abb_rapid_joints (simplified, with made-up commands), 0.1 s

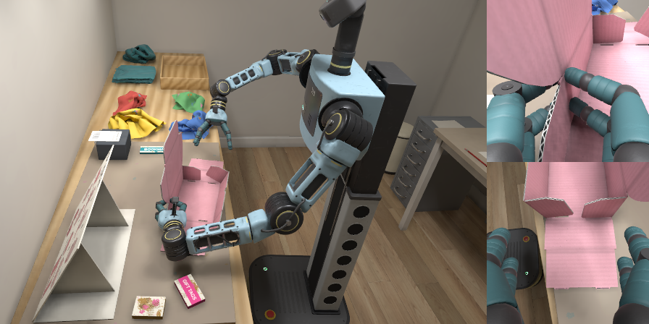R joints 39 71 -60 113 109 -50 28, 413 -159 925, 8 72 -69, 99 -11 0, 112, tips 18 -66 131, 19 65 131, -19 65 131, -19 -66 131. L joints 26 13 -1 52 91 -83 -19, 542 131 859, 20 -96 -22, -98 -17 -14, 0, tips 19 3 124, 19 -9 129, -19 -5 127, -19 7 126. Torso joints 735. Base. Camera 403 1037 1669, -8 -82 -57, -100 4 8
T_ROB_R: MoveAbsJ [39.2,70.8,-59.8,113.1,109.1,-49.9,28.1], v10, fine, tool0;
T_ROB_R: g_MoveTo 111.7;
T_ROB_R: Set_thumb [18.5,-66.0,130.9];
T_ROB_R: Set_index [18.6,65.2,131.1];
T_ROB_R: Set_middle [-18.6,65.4,130.9];
T_ROB_R: Set_ring [-18.6,-66.2,131.1];
T_ROB_L: MoveAbsJ [25.8,13.3,-1.3,51.8,91.2,-83.4,-18.9], v10, fine, tool0;
T_ROB_L: g_MoveTo 0.0;
T_ROB_L: Set_thumb [18.9,3.3,124.4];
T_ROB_L: Set_index [18.6,-8.8,128.6];
T_ROB_L: Set_middle [-18.6,-5.0,127.2];
T_ROB_L: Set_ring [-18.6,7.5,125.9];
Set_torso [734.8];
Set_base [0.0,0.0,0.0];

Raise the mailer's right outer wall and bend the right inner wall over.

T_ROB_R: MoveAbsJ [39.1,70.8,-59.6,112.0,109.8,-50.5,26.8], v50, fine, tool0;
T_ROB_R: g_MoveTo 104.5;
T_ROB_R: Set_thumb [18.5,-57.5,133.4];
T_ROB_R: Set_index [18.6,54.3,134.1];
T_ROB_R: Set_middle [-18.6,54.4,133.9];
T_ROB_R: Set_ring [-18.6,-54.2,134.1];
T_ROB_L: MoveAbsJ [26.7,12.8,-1.5,48.8,91.0,-83.3,-20.6], v150, fine, tool0;
T_ROB_L: Set_thumb [18.1,-9.4,116.7];
T_ROB_L: Set_index [18.6,23.6,104.2];
T_ROB_L: Set_middle [-18.6,24.0,105.1];
T_ROB_L: Set_ring [-18.6,-22.7,105.4];
Set_torso [733.9];
Set_base [0.0,0.1,0.0];
